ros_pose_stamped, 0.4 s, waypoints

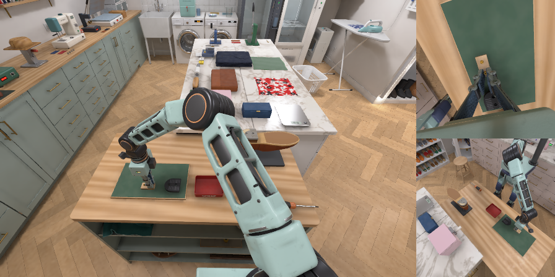R 455 405 44, 1 0 -100, 100 -1 1, 8. Base. Camera 1 136 766, 72 1 -69, 2 -100 0
pose: {position: {x: 0.4551, y: 0.4050, z: 0.0436}, orientation: {x: 0.709, y: 0.705, z: 0.002, w: 0.003}}
gripper: {position: 0.0077}
base: {forward: 0.0000, left: 0.0000, turn_left: 0.000}

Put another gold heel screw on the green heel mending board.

pose: {position: {x: 0.4551, y: 0.4050, z: 0.0436}, orientation: {x: 0.707, y: 0.707, z: 0.000, w: 0.002}}
gripper: {position: 0.0199}
base: {forward: 0.0006, left: 0.0010, turn_left: 0.000}
